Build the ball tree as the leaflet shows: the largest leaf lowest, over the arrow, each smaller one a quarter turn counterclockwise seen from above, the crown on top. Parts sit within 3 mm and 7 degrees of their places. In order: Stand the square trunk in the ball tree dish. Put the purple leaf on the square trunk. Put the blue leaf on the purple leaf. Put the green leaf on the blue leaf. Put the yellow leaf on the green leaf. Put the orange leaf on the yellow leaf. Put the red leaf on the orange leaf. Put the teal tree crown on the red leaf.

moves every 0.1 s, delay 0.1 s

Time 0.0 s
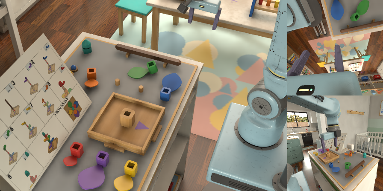C545 R545693529492600497407494536072e603621474

hold
B500495500
B500482500
B500468500
B500461500
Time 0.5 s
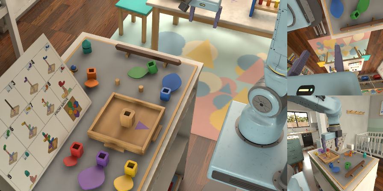C545 R546693533492600497407494536072e604621477

B500466500
B500480500
hold
hold
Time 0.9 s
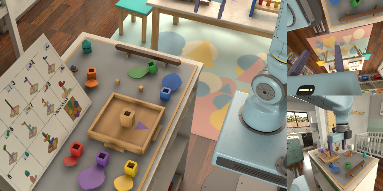C545 R551693545492600497407494536072e609621490

hold
hold
hold
hold
R496503502501496501468
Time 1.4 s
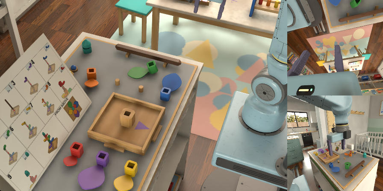C545 R551693544492600497407494536072e609621489

R492507504502492502500
R487511506505487503500
R483513507508482505500
R478514507510479508500
